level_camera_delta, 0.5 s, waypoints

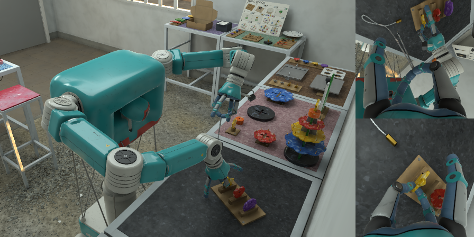R 191 771 801, 37 91 19, 47 0 -88, 0, tips 0 -7 122, 80 0 120, 0 7 123, -77 0 121. L 176 572 930, -32 84 -43, 80 0 -60, 0, tips 0 4 113, 76 0 122, 0 -6 113, -75 0 122. Base. Camera 817, 2 53 85, 100 -3 0

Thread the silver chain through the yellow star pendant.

R500487500500500500499t500513491i497500501m500478484r501500501 L500499499500500500501t500492493i500500500m500512491r499500500 B500500500
